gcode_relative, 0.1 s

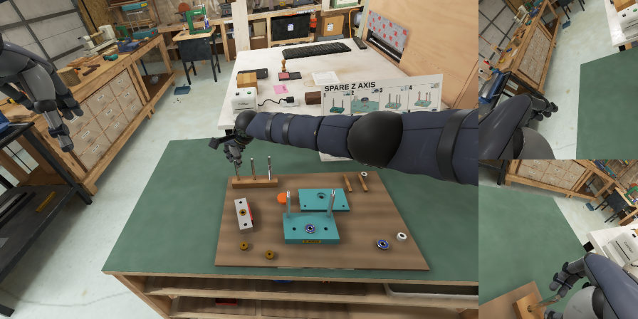R 757 -93 137, 0 0 -100, 100 7 0, 23, tips 15 27 124, 24 66 125, 6 65 126, -10 41 66, -22 39 59. L 584 222 497, 0 0 -100, -100 0 0, 96, tips 15 12 123, 21 -106 124, 4 -106 125, -13 -107 122, -28 -104 102. Base. Camera 188 97 646, 72 -26 -64, -44 -89 -13

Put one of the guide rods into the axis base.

T1 G91 G1 X-0.1 Y-0.4 Z-0.6 A0.0 B0.0 C0.0 S15.4
T1 M100 (thumb) 0.1 2.1 0.0
T1 M100 (index) 0.0 -1.5 0.0
T1 M100 (middle) 0.0 -1.8 0.0
